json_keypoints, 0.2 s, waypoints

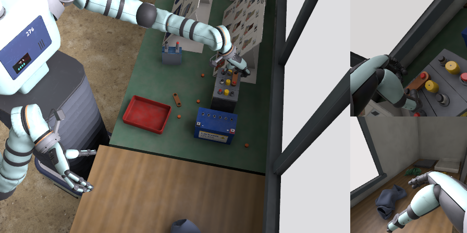R 488 -218 348, 69 40 -61, 52 -86 2, 81, tips 13 -10 103, 18 89 104, 3 90 105. L 664 416 140, 0 0 -100, -96 -29 0, 23, tips 13 -14 90, 13 -63 91, 6 -37 62. Base. Camera 811 -365 1153, -23 43 -87, 87 49 2
{"right": {"points": [406.0, -265.6, 420.6, 462.4, -174.5, 346.7, 514.3, -260.7, 348.6], "thumb": [12.6, -10.3, 103.3], "index": [17.8, 89.0, 104.3], "middle": [3.4, 89.6, 105.3]}, "left": {"points": [664.2, 415.6, 260.4, 643.6, 409.8, 140.4, 684.8, 422.3, 140.4], "thumb": [13.0, -14.2, 90.2], "index": [13.5, -63.2, 91.3], "middle": [5.6, -36.5, 62.5]}, "base": [0.0, 0.0, 0.000]}

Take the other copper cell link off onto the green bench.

{"right": {"points": [405.7, -265.9, 420.6, 462.2, -174.8, 346.8, 514.1, -260.9, 348.7]}, "left": {"points": [664.4, 416.0, 239.1, 645.8, 410.7, 119.2, 682.2, 422.0, 119.1], "thumb": [14.0, -18.2, 89.7], "index": [13.7, -60.6, 90.3], "middle": [5.7, -36.5, 61.6]}, "base": [0.0, -0.3, -0.001]}
